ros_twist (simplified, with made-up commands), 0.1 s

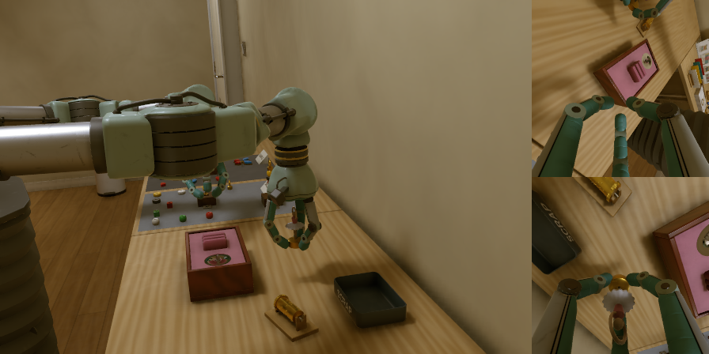R 639 -214 85, 0 1 -100, -18 98 1, 22, tips 0 -21 146, 16 9 146, -15 8 146. L 575 33 136, -23 -63 -74, -25 -70 67, 21, tips 0 18 147, 16 -10 147, -17 -9 147. Camera 186 -919 453, 47 84 -28, 86 -51 -6

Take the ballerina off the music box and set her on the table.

right_twist: {linear: {x: 0.003, y: 0.000, z: -0.118}, angular: {x: 0.00, y: 0.00, z: 0.00}}
right_gripper: {position: 0.007}
right_thumb: {thumb_x: 0.000, thumb_y: 0.000, thumb_z: 0.000}
right_index: {index_x: 0.000, index_y: 0.000, index_z: 0.000}
right_middle: {middle_x: 0.000, middle_y: 0.000, middle_z: 0.000}
left_twist: {linear: {x: 0.000, y: 0.001, z: 0.000}, angular: {x: 0.00, y: 0.00, z: 0.00}}
left_gripper: {position: 0.021}
left_thumb: {thumb_x: 0.000, thumb_y: 0.000, thumb_z: 0.000}
left_index: {index_x: 0.000, index_y: 0.000, index_z: 0.000}
left_middle: {middle_x: 0.000, middle_y: 0.000, middle_z: 0.000}
